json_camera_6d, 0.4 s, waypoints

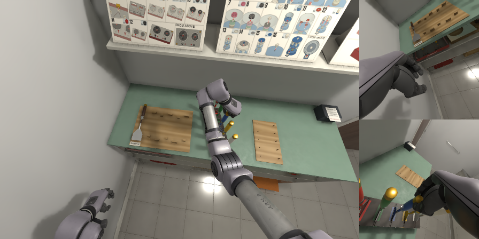R 270 -40 766, 0 44 90, 98 16 -8, 16, tips 14 31 124, 22 60 125, 5 63 125, -12 42 56, -28 40 51. L -339 399 672, 3 62 79, 7 78 -62, 26, tips 15 -26 124, 22 -68 126, 5 -68 126, -11 -40 66, -27 -38 59. Base. Camera 993, 0 -44 -90
{"right": {"position": [0.270, -0.040, 0.766], "rotation": [0.179, -0.885, 0.430, 0.984, 0.161, -0.078], "gripper": 0.016, "thumb": [0.014, 0.031, 0.124], "index": [0.022, 0.060, 0.125], "middle": [0.005, 0.063, 0.125], "ring": [-0.012, 0.042, 0.056], "little": [-0.028, 0.040, 0.051]}, "left": {"position": [-0.339, 0.399, 0.672], "rotation": [0.997, -0.071, 0.020, 0.068, 0.784, -0.616], "gripper": 0.026, "thumb": [0.015, -0.026, 0.124], "index": [0.022, -0.068, 0.126], "middle": [0.005, -0.068, 0.126], "ring": [-0.011, -0.040, 0.066], "little": [-0.027, -0.038, 0.059]}, "base": [0.000, 0.000, 0.000]}

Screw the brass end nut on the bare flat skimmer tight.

{"right": {"position": [0.270, -0.040, 0.765], "rotation": [0.058, -0.898, 0.435, 0.998, 0.052, -0.025], "gripper": 0.018, "thumb": [0.014, 0.030, 0.124], "index": [0.022, 0.061, 0.125], "middle": [0.005, 0.064, 0.125], "ring": [-0.012, 0.041, 0.056], "little": [-0.028, 0.039, 0.051]}, "left": {"position": [-0.339, 0.399, 0.672], "rotation": [0.997, -0.070, 0.020, 0.068, 0.784, -0.616], "gripper": 0.027, "thumb": [0.015, -0.026, 0.124], "index": [0.023, -0.068, 0.126], "middle": [0.005, -0.068, 0.126], "ring": [-0.012, -0.040, 0.065], "little": [-0.027, -0.038, 0.059]}, "base": [0.000, 0.000, 0.000]}
